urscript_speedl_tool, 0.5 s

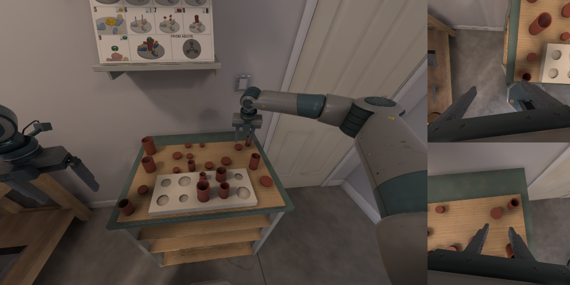R 156 472 593, 4 97 22, 99 0 -16, 56. L -456 411 248, 0 100 1, 96 0 29, 128. Base. Camera 595, 0 64 77, 100 0 0

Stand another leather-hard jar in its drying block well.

speedl(in_tool([0.140, 0.069, 0.076, 0.00, 0.00, 0.00]), a=5) # right
rq_move(143) # right
speedl(in_tool([0.000, 0.000, 0.000, 0.00, 0.00, 0.00]), a=5) # left
rq_move(0) # left
set_base([0.000, 0.000, 0.000])
